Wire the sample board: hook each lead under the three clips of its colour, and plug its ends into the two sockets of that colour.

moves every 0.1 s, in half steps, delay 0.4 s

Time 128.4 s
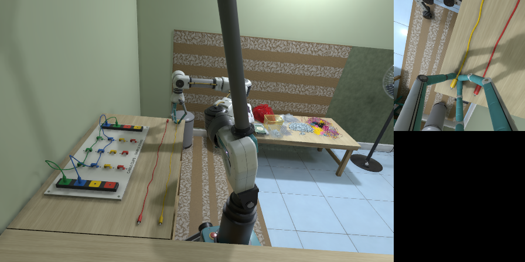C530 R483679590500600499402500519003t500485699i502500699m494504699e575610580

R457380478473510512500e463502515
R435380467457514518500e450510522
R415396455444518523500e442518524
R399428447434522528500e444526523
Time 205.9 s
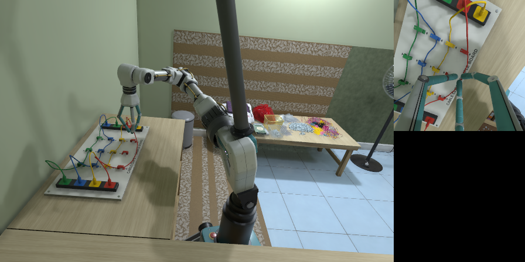C530 R433652506500600500599500488008t500489698i510505697m492504698e490602577

R519502501500550500500
R519500501500550500500
R519500501500550500500
R517500502500548500500
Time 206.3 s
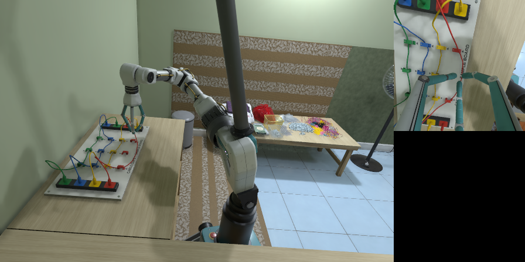C530 R436651506500600500592500461015t500486700i512507699m488507700e491603578

R517500502500548500500
R519500501500548500500
R517502502500544500500
R514502501498538501500e492506498
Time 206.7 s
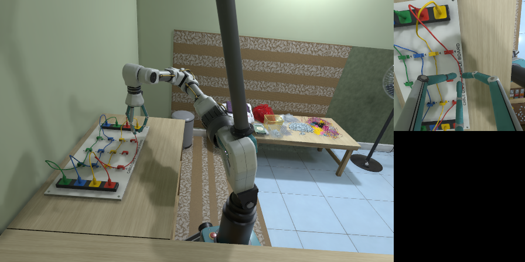C530 R439651506500600500577500437016t500485699i512507699m488507700e492604579

Re492506498
R506502503
R504502503500504500500
hold
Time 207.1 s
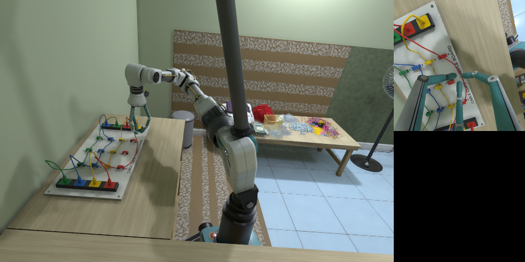C530 R441651506500600500558500419016t500485699i512507699m488507700e493605579

hold
hold
R494526506500496500500t500499500i501501500m499500500
R486554507499490498500
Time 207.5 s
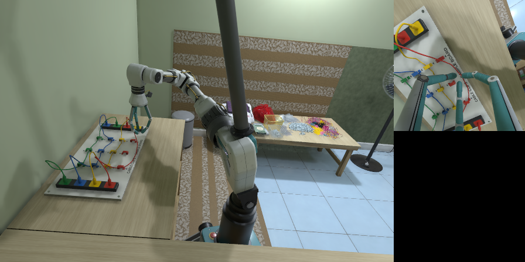C530 R442651506500600500549500413016t500485699i512507699m488507700e493606580

R479586511499484498500
R474602511500482500500
R481598510500484500500
R488584507
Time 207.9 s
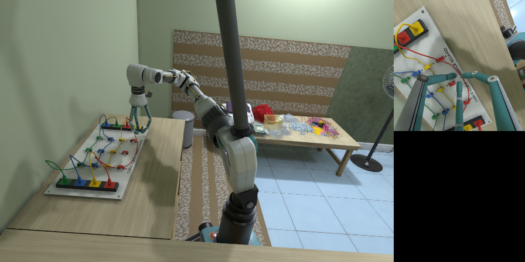C530 R442651506500600500549500413016t500485699i512507699m487507700e493607580

R494566506
R497552504499498503500t500502500i498499500m503499500
R499534503t500505500i496498500m505498500
R502520504i496498500m505498500
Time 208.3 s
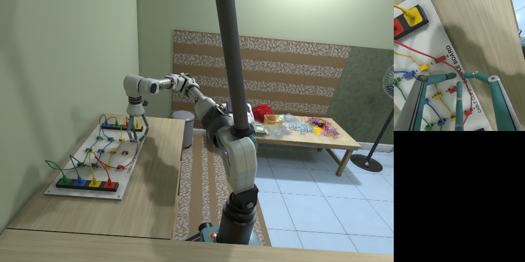C530 R439666507501600500557500418018t500484699i513508699m487507700e494611580

R501508502t500505500i496497500m505497500
Rt500505500i496497500m505497500
Rt500505500i496498500m505497500
Rt500505500i495498500m506496499
